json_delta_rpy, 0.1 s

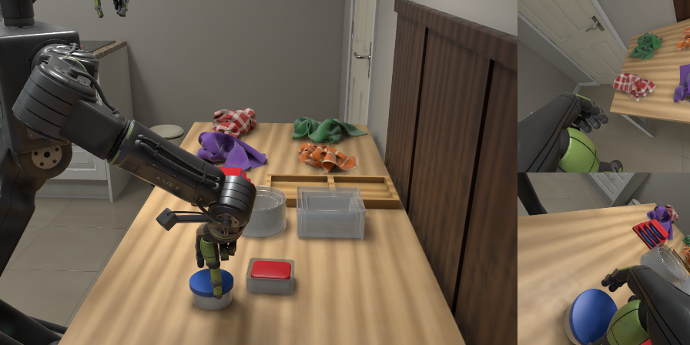R 140 -536 51, -1 1 -100, 36 93 1, 92, tips 15 -7 124, 24 100 125, 6 100 126, -10 40 66, -22 39 59. L 397 370 446, 0 0 -100, -100 0 0, 55, tips 15 -12 124, 21 -82 126, 4 -82 125, -12 -83 122, -27 -84 109. Base. Camera -322 -1259 591, 58 73 -37, 78 -62 0

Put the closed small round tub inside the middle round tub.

{"right": {"position": {"x": -0.1, "y": -1.1, "z": -0.7}, "grip": 0.72}}
